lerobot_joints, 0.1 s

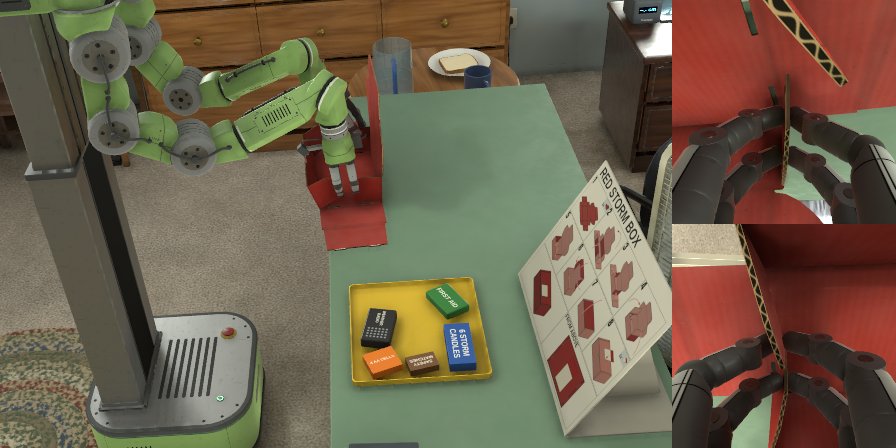R joints -14 -4 50 64 46 -130 -33, 531 -94 43, 11 1 -99, -6 100 0, 0, tips 18 -10 144, 18 6 143, -18 7 144, -18 -8 144. L joints -9 -12 35 91 31 -101 -57, 561 129 48, 49 -6 -87, 12 99 0, 0, tips 18 8 146, 18 -6 146, -18 -7 146, -18 7 147. Torso joints 735. Base. Camera 572 -1769 1172, -4 81 -59, 100 -1 -8
{"right_j1.pos": -13.6, "right_j2.pos": -4.1, "right_j3.pos": 50.3, "right_j4.pos": 63.7, "right_j5.pos": 45.9, "right_j6.pos": -130.1, "right_j7.pos": -33.2, "right_grip.pos": 0, "right_thumb_x.pos": 18.3, "right_thumb_y.pos": -9.7, "right_thumb_z.pos": 144.4, "right_index_x.pos": 18.4, "right_index_y.pos": 6.2, "right_index_z.pos": 143.4, "right_middle_x.pos": -18.4, "right_middle_y.pos": 7.5, "right_middle_z.pos": 143.7, "right_ring_x.pos": -18.4, "right_ring_y.pos": -8.2, "right_ring_z.pos": 144.2, "left_j1.pos": -8.5, "left_j2.pos": -11.6, "left_j3.pos": 34.6, "left_j4.pos": 90.9, "left_j5.pos": 30.6, "left_j6.pos": -101.2, "left_j7.pos": -57.2, "left_grip.pos": 0, "left_thumb_x.pos": 18.4, "left_thumb_y.pos": 8.0, "left_thumb_z.pos": 145.9, "left_index_x.pos": 18.4, "left_index_y.pos": -6.0, "left_index_z.pos": 146.2, "left_middle_x.pos": -18.4, "left_middle_y.pos": -6.7, "left_middle_z.pos": 146.3, "left_ring_x.pos": -18.4, "left_ring_y.pos": 7.2, "left_ring_z.pos": 146.6, "t1.pos": 735.2, "forward.pos": 0.0, "left.pos": 0.0, "turn_left.pos": 0.0}

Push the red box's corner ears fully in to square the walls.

{"right_j1.pos": -14.5, "right_j2.pos": -8.7, "right_j3.pos": 48.7, "right_j4.pos": 71.0, "right_j5.pos": 39.9, "right_j6.pos": -123.3, "right_j7.pos": -36.0, "right_grip.pos": 0, "right_thumb_x.pos": 18.3, "right_thumb_y.pos": -6.9, "right_thumb_z.pos": 143.2, "right_index_x.pos": 18.4, "right_index_y.pos": 1.2, "right_index_z.pos": 141.4, "right_middle_x.pos": -18.4, "right_middle_y.pos": 1.2, "right_middle_z.pos": 141.1, "right_ring_x.pos": -18.4, "right_ring_y.pos": -0.2, "right_ring_z.pos": 141.0, "left_j1.pos": -8.3, "left_j2.pos": -11.2, "left_j3.pos": 34.3, "left_j4.pos": 90.4, "left_j5.pos": 30.9, "left_j6.pos": -100.7, "left_j7.pos": -58.5, "left_grip.pos": 0, "left_thumb_x.pos": 18.4, "left_thumb_y.pos": 0.3, "left_thumb_z.pos": 142.7, "left_index_x.pos": 18.4, "left_index_y.pos": 7.1, "left_index_z.pos": 140.1, "left_middle_x.pos": -18.4, "left_middle_y.pos": 7.0, "left_middle_z.pos": 139.9, "left_ring_x.pos": -18.4, "left_ring_y.pos": -6.7, "left_ring_z.pos": 140.1, "t1.pos": 735.1, "forward.pos": 0.0, "left.pos": 0.0, "turn_left.pos": 0.0}
